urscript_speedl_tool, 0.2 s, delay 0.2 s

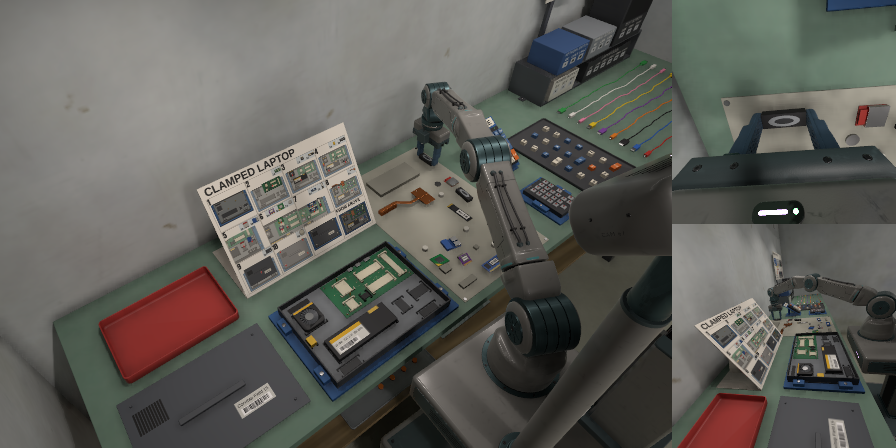R 275 963 1192, 1 100 0, 61 0 -79, 55. Base. Camera 986, -1 73 68, 100 2 0

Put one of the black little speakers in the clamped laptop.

speedl(in_tool([-0.122, 0.070, -0.105, 0.01, 0.00, -0.39]), a=5)
rq_move(151)
set_base([0.000, 0.000, 0.00])
